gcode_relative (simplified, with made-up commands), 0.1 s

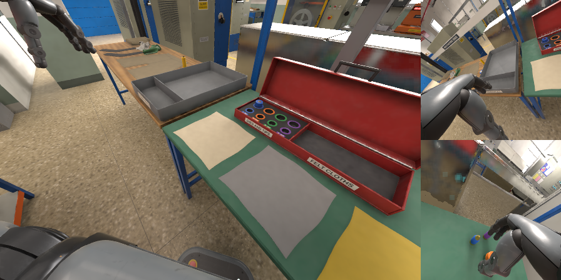R 316 -711 134, -1 1 -100, 53 -85 -1, 58, tips 17 9 123, 27 84 124, 6 84 125, -13 41 67. L 412 445 322, 0 0 -100, -100 0 0, 96, tips 17 13 122, 29 -106 123, 6 -107 125, -18 -107 121. Base. Head 14 46. Camera 129 20 417, 68 17 -72, 25 -97 0

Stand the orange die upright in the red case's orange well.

T1 G91 G1 X-9.3 Y-15.6 Z-5.6 A0.2 B0.2 C-2.1 S58.4
